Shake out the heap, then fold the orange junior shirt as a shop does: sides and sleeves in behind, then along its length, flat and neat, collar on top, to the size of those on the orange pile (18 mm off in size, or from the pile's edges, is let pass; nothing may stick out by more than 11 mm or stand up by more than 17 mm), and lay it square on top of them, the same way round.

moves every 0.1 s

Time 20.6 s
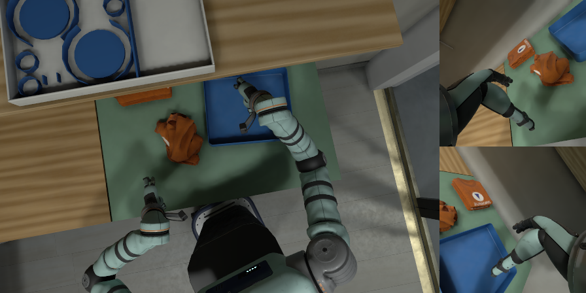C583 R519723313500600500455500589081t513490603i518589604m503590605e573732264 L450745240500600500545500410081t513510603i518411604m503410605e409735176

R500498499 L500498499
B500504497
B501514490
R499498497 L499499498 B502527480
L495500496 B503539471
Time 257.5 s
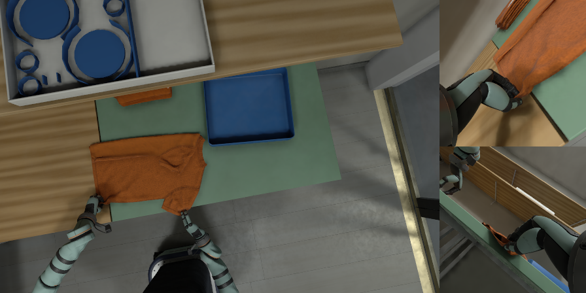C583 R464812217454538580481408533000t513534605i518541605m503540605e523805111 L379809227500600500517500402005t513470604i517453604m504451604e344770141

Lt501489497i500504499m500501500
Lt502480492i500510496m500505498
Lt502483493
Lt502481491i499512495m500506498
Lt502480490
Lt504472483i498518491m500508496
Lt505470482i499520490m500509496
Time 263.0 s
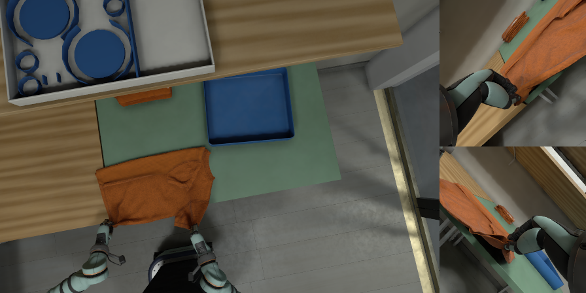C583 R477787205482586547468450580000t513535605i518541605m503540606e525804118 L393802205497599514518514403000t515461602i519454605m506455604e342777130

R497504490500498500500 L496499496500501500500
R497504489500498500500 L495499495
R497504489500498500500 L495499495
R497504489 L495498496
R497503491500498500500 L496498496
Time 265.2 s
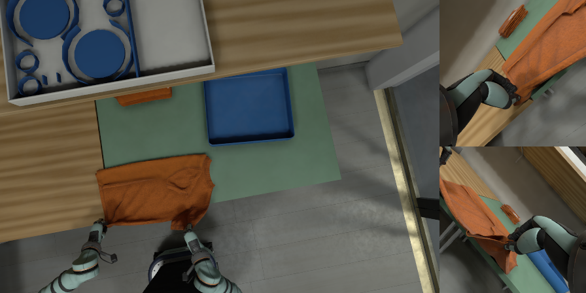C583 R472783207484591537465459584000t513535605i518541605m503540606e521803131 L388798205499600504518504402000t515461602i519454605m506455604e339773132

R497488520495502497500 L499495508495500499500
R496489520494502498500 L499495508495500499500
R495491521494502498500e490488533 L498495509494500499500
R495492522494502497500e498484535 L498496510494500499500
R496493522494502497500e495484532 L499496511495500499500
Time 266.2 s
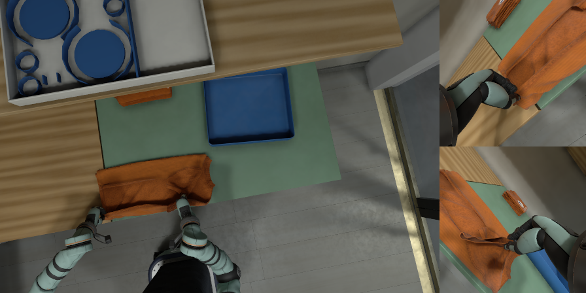C583 R468777231494599516469483593000t513535605i519542605m503540606e509790163 L387796215503599483517483403000t515461602i519454605m506455604e344766144

R496505521495502498500 L499500507496500500500
R496507521495502498500 L498501507496500500500
R496509521494502498500 L499501507495500499500
R497510520494502498500 L499501506495500499500
R497510518495501498500 L499502505496500499500
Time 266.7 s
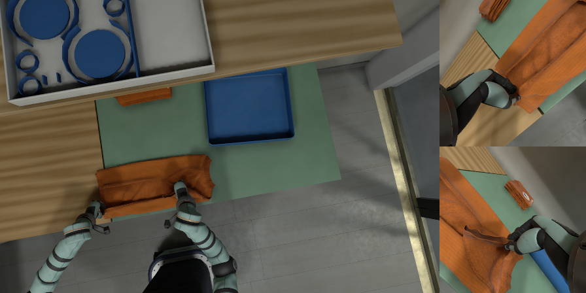C583 R465782243499600503472497596000t513535605i519542605m503540606e505783171 L386797220505597474517474405000t515461602i519454605m506455604e347764148

R497510517496501498500 L499502505497500500500
R497511516496502499500 L499502505497500500500
R497513516496502499500 L499502505497500499500
R498515515496501499500 L499503505497500499500
R498515514496501499500 L499504504498500500500
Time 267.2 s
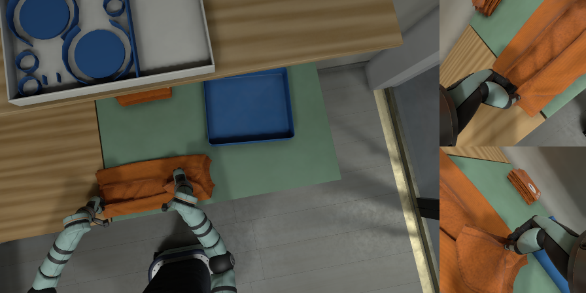C583 R463791254502600493474508596000t513535605i519542605m503540606e503776176 L385800223506594467516466407000t515461602i519454605m506455604e350763152

R498515512496501499500 L500504503498500500500
R498513509497501499500 L500503503498500500500
R499509506498501499500 L500501502498500500500
R499506504 L500500501
R499502502500500500500
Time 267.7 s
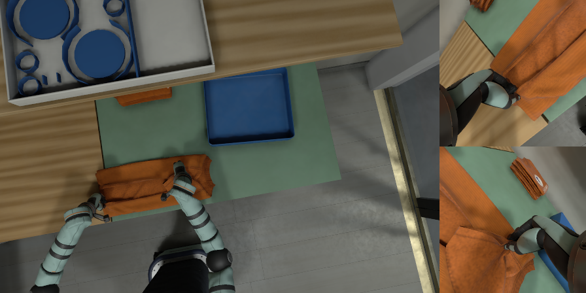C583 R462798259504599487476514596000t513535605i519542605m503540606e500772180 L385802225506593463516463409000t515461602i519454605m506455604e353762153

hold
R501499498
hold
hold
hold
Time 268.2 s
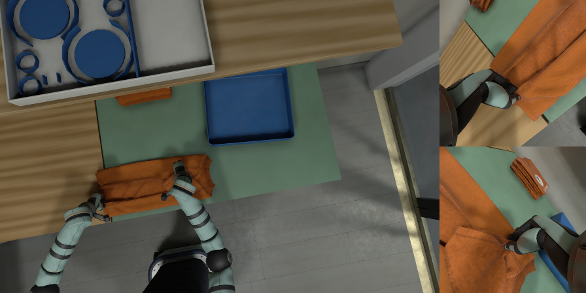C583 R462799259504599487476514596000t513535605i519542605m503540606e501772180 L385802225506593464516463409000t515461602i519454605m506455604e353762153

R500498500499500500500 L500499499499500500500
R500499501498500500500 L500499500
R500500501497501500500 L500499502498500499500
R499501502496501499500 L500500503497500499500
R499502504496500499500 L500500504497500499500
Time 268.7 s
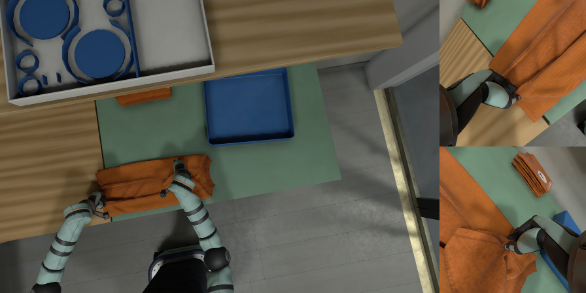C583 R462800260504598481477519595000t513535605i519542606m503540606e499769182 L384803227507591460516459410000t515460602i519454605m506455604e354762155

R499503505495500499500 L499500504497500499500
R500503505495501499500 L499501504497499500500
R499503504495501499500 L500501505497500500500
R499503504496501499500 L500501504498500499500
R500502503497501499500 L500501503498500499500
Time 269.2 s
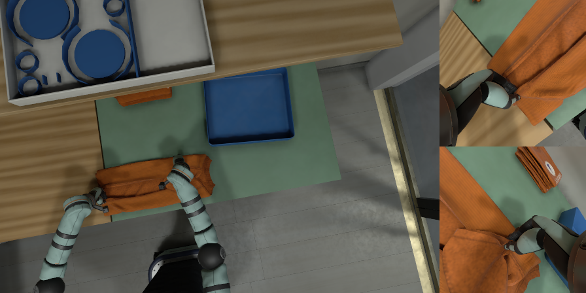C583 R461803264506596472479529593000t513535605i519542606m503540606e494759186 L384804230509589455516454413000t515460602i519454605m506455604e358760158

R501501501498501499500 L500500502
R501500500498501499500 L500499501
hold
L500498499
hold
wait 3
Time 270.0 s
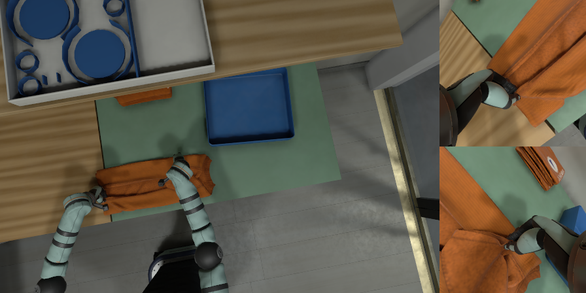C583 R461803264506595470480531593000t513535604i519542606m503540606e492754188 L384805231509588454515453413000t515460602i519454605m506455604e360759159

L500498498
R501498496
hold
L500498498499500500500
hold
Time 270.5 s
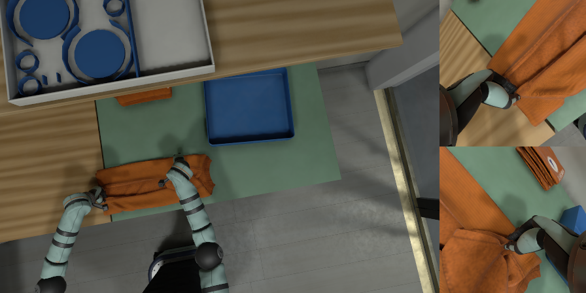C583 R462803264506595470480531593000t513535604i519542606m503540606e492755187 L384805230509588453515453413000t515460602i519454605m506455604e360759159

hold
hold
R500497498501500501500t505532481i496477487m501489493 L501498500t502477486i497519490m498508495
R500497499502500501500t502515492i498494496m501501497 Lt500493496i498507496m498500498
R500498499503500500500t500492499i499510499m500513500 L500498500t498513502i499492500m498490501
R501498499503499500500t500483500i500517500m500515500 L500498501501500501500t498521503i499487500m498486501
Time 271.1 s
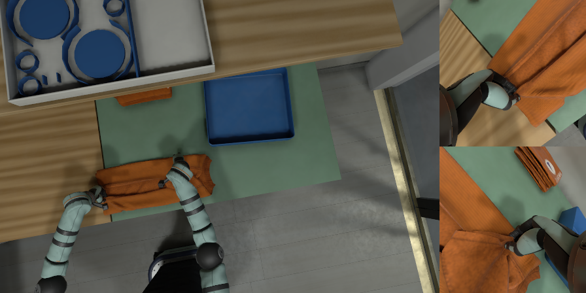C583 R461803265506596473480528594000t513534603i518547605m504547605e493757187 L383805231509588453516453413002t514465602i518450605m504450604e360758160

R501498499503499501500t500480501i499516499m500516500 Lt499523503i499487500m498486501
R500498499503500501500t500486501i500511500m500511500 L501497500t499514501i500491500m499492500
R500497499t500495500i500504500m500505500 L500497501t500505500i500497500m500498500
R500498499502500501500i500500501
R500498499503500501500t500501500i500499500 L500498500501500500500t500499500
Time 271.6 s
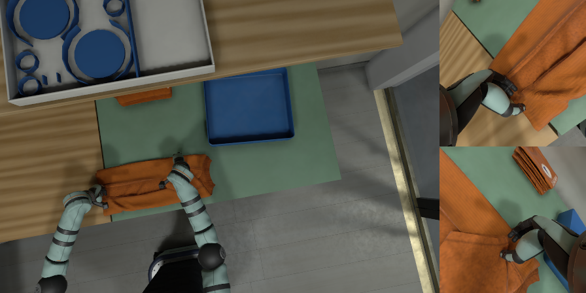C583 R461803266504597477479523595030t513518604i518561606m504560605e494759186 L383804232508588454516453413029t513482604i518440605m503440605e361758161

R500498499503500500500
R500498499503500500500 L500497499501500500500i500501500
R501498499503500501500 L500497500
R501498499
hold
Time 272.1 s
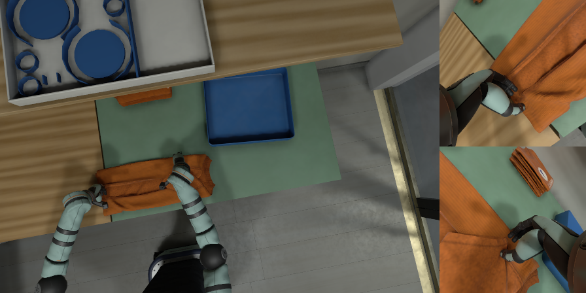C583 R461803266504598482479519596028t513519604i518560605m504560605e496762185 L383804233508589455516454412028t513481604i518441605m504440605e361758161

hold
hold
R500498500501500500500 L500498500502500501500
R500499502503500501500 L500498502504500501500
R500499504506500501500 L499498504506500501500
R499498505508500501500 L499498506508500501500
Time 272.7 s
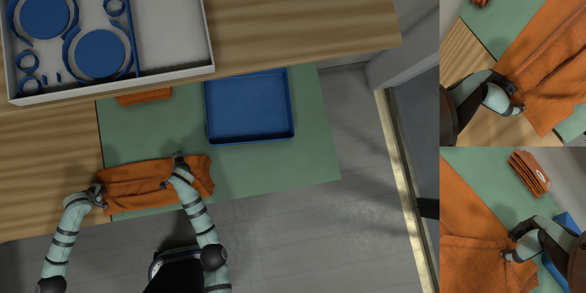C583 R461803268503599486479514597028t513519604i518560605m504560605e496762185 L383804234507591460516459410028t513481604i518441605m504440605e360758160

R499498507508500502500 L499498508509500502500
R498498508509500502500 L498497509510500502500
R498496508509498502500 L498494510510502502500
R498493507508496502500 L498491509510503502500
R498491506507496502500 L499489506509504501500
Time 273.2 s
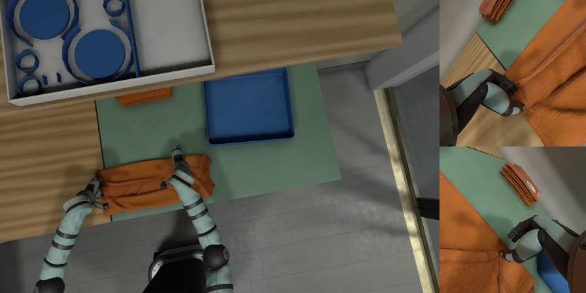C583 R459802274500600502476498597028t513519604i518560605m504560605e498764184 L382803241503597477515477404028t513481604i518441605m504440605e358760158

R498489505506496502500 L500488502508505501500
R497487503505495502500 L500488500507505501500
R495486501505494502500 L500487498506505500500
R494485500504493502500 L500486498505506500500
R493483500504493502500 L500485498505506500500
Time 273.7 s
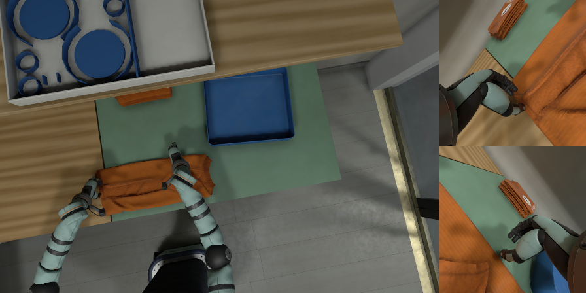C583 R457796277496599511466488593028t513519604i518560605m504560605e500764184 L381796242500599490505490401028t513481604i518441605m504440605e353760155

R492482499504493502500 L500484497505506500500
R491480497503494502500 L498483497505506500500
R491480496503494501500 L498483497504506500500
R492482495503495501500 L499485497504505500500
R494486495502496501500 L499488497503503500500
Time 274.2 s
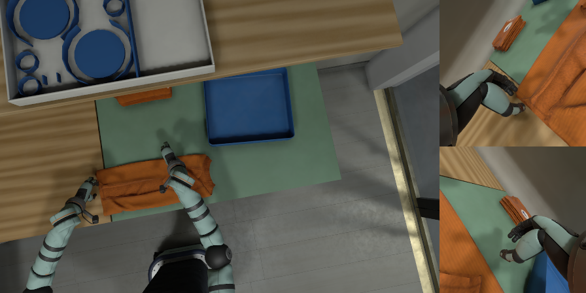C583 R452787276492598517456481588028t513519604i518560605m504560605e500763185 L381789241499600498495498400028t513481604i518441605m504440605e348759153

R496489496502497501500 L499491498502502500500
hold
L500497499
hold
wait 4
R500498499
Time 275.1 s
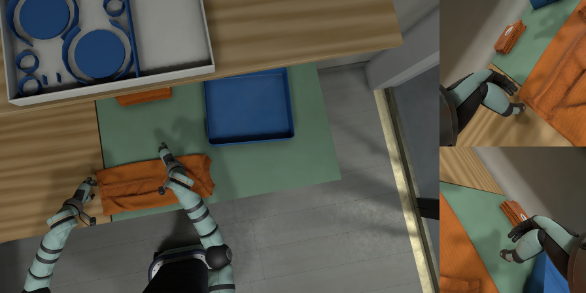C583 R450784275490598518454479586028t513519604i518560605m504560605e500763185 L380786241500600500492500400028t513481604i518441605m504440605e347758152

hold
hold
hold
R501498498 L501498498
R501498497 L501498497 B502500500
R502498495 L502499495 B504500500
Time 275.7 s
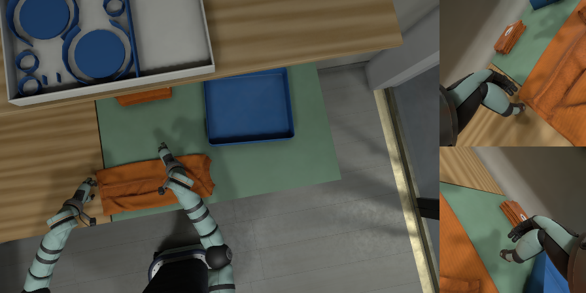C583 R450783275490598519454479586028t513519604i518560605m504560605e500763185 L380786241499600501492501400028t513481604i518441605m504440605e347758152

R502499494 L502499494 B505500500
R502499492 L502499492 B507500500
R502498490 L502498490 B509500500
R503498489 L502499489 B511500500
R503499487 L502499488 B512500500
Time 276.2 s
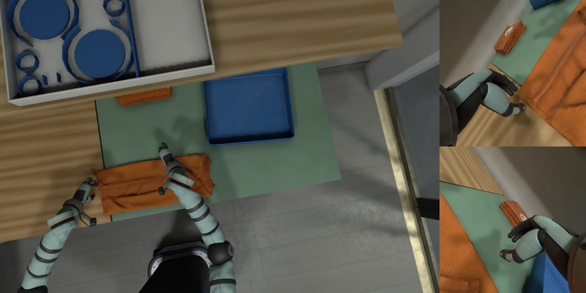C583 R450784275490598519454479586028t513519604i518560605m504560605e502767187 L380786241499600501492501400028t513481604i518441605m504440605e344760154

R503499486 L503499487 B513500500
R503499486 L504498486 B514500501
R503498485 L504498485 B515500501
R503498484 L503499484 B515500500
R504499484e508507495 L503498484 B515500500
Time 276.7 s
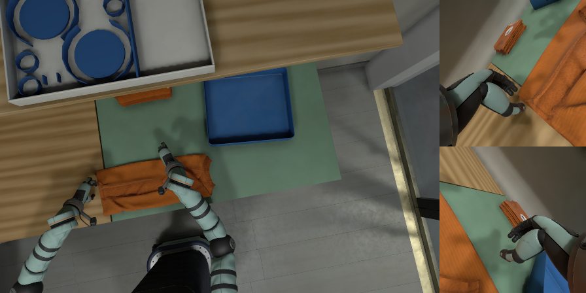C583 R450784276490598519454479586028t513519604i518560605m504560605e503774191 L380786241499600501492501400028t513481604i518441605m504440605e339761157

R504498484 L504498484 B516500500
R504498484 L504498484 B516500500
R504499485 L503499485 B515501500
R503499485 L503499486 B514501500
R502498485 L503498486 B514500500
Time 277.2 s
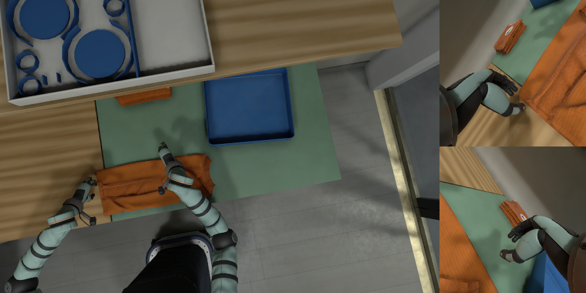C583 R450784276490598519454479586028t513519604i518560605m504560605e505779195 L380786241500600501493501400028t513481604i518441605m504440605e334762161

R503498487 L503498486 B513500501
R504499489 L503498488 B511500501
R503499490 L503498490 B510500500
R502498490 L503498491 B508500500
R501498492 L502498493 B507500500
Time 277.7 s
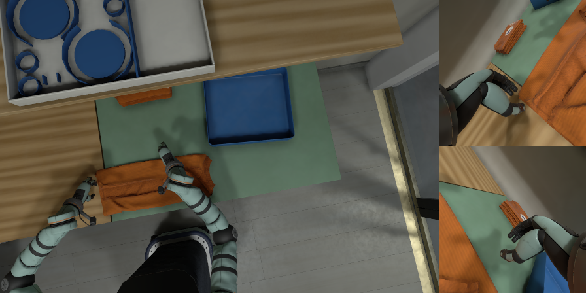C583 R450784276490598518453479586028t513519604i518560605m504560605e506782198 L380786241499600501493501400028t513481604i518441605m504440605e331762164

R501498494 L501498494 B505500500
L501499496 B503500500
R501498498
R501498498
hold
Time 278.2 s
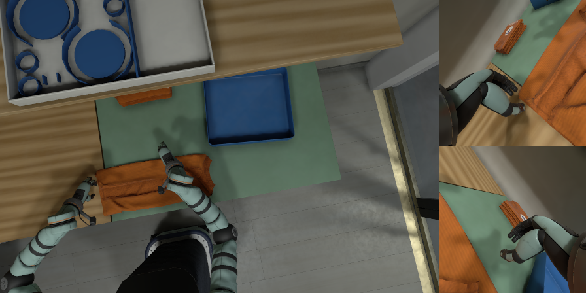C583 R450784276490598518453479586028t513519604i518560605m504560605e506782199 L380786241499600500493500400028t513481604i518441605m504440605e330763165

hold
hold
R497499499501498499500 L500499498501502501500
R493498497502496499500 L500498495502504501500
R489498496502495498500 L500498493503506502500
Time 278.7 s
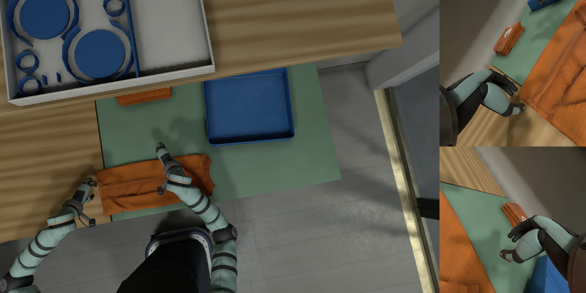C583 R448784276491598520450478584028t513519604i518560605m504560605e506782199 L380786240498600502488502401028t513481604i518441605m504440605e329763164

R485498495503493497500 L501498491504508502500
R481498495504491496500 L501499490504510503500
R479499494505489496500 L500499489505511504500
R478499493505489496500 L500499489505511503500
R478499493504489496500 L501499489505511503500
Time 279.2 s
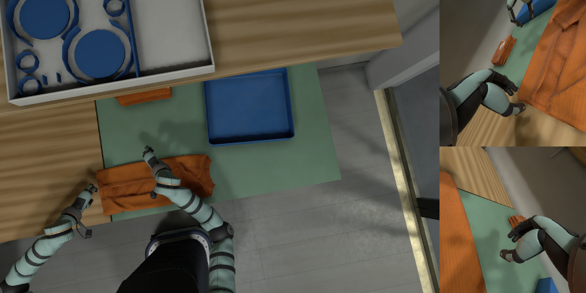C583 R436784273495596526433477571028t513519604i518560605m504560605e503781201 L380787235494599512469510406028t513481604i518441605m504440605e325764157

R478499493504489496500 L501499489505511504500
R478500493505489495500 L501499489505512504500
R478499493505489495500 L501500489505512503500
R478499492504489496500 L502500490505511503500
R478500491504489496500 L501500490505511503500
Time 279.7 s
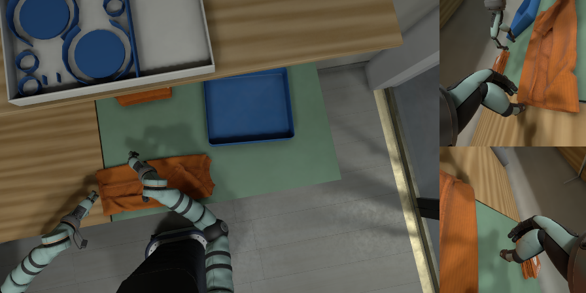C583 R423785270497594533418479553028t513519604i518560605m504560605e498778203 L380787230491597524448516416028t513481604i518441605m504440605e322764149

R478500491505490496500 L502500490505512503500
R478500491505490496500 L502500490505512504500
R477499491504489496500 L502500491505511504500
R477500490504489496500 L503500491505511503500
R477500490505489496500 L503500491505512503500
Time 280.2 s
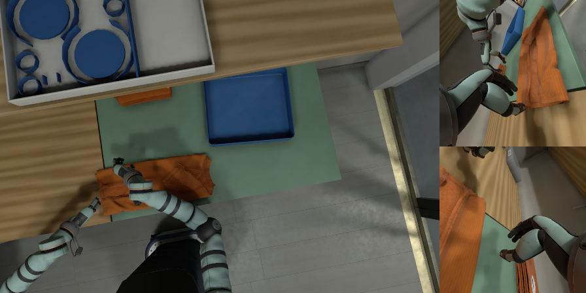C583 R410785265498591541407483533028t513519604i518560605m504560605e492775205 L380788226492593536429520432028t513481604i518441605m504440605e319762142

R476501489505489496500e492488508 L503500491505512503500
R476501489504489496500e492485509 L503501490505511504500
R476503489504489496500e489486507 L503502490505511504500
R475503488505489496500e489483509 L503502491505511503500
R475504487505489496500e489479511 L504503491505512503500
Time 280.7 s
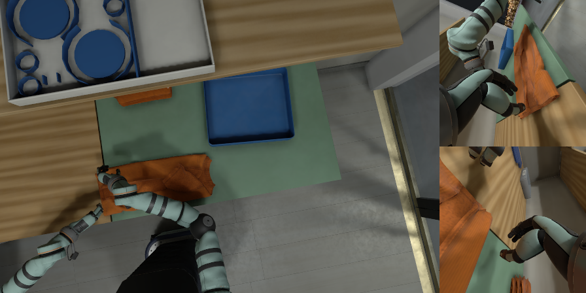C583 R395788260496587549401489512028t513519604i518560605m504560605e486767209 L382789221495588546415520451028t513481604i518441605m504440605e316760137

R475505488504489496500e486482507 L503504491505512503500
R477506489504489496500e482488501 L503504492505511503500
R477506488504489496500e480493498 L503505493505511504500
R479507489504490496500 L503506493505511504500
R481510490504490496500 L503508494505510503500
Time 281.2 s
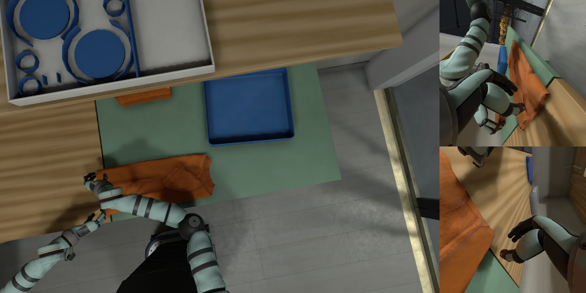C583 R382792255493584554400498491028t513519604i518560605m504560605e477761210 L383793218500583556405518473028t513481604i518441605m504440605e314757133

R484513492503492497500 L503512497504508502500
R488516493502495498500 L503515498502506502500
R492514494502496499500 L503513498501504501500
R495510497 L503509498501503501500e503508499
R498505498501499500500 L503504499
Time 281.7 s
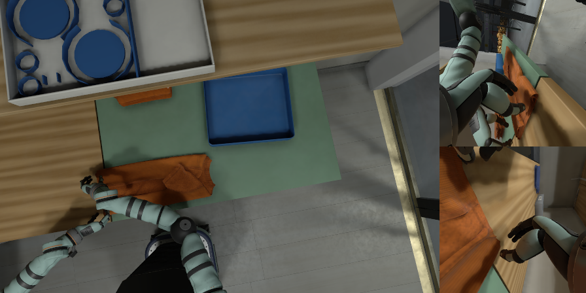C583 R375800252491582557402502483028t513519604i518560605m504560605e470762207 L384800217503581559403517483028t513481604i518441605m504440605e315759132

hold
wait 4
R502498499 L501498500
hold
hold
hold
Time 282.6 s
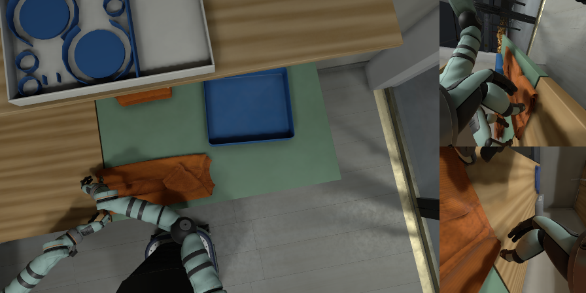C583 R376800252491582557402502482028t513519604i518560605m504560605e470762207 L384800217503581558403516483028t513481604i518441605m504440605e315760133

R501502500 L501502500
R501505500 L501506500
R501506500499500500500 L501507500
R501506500 L500507500
R501506499 L500507500
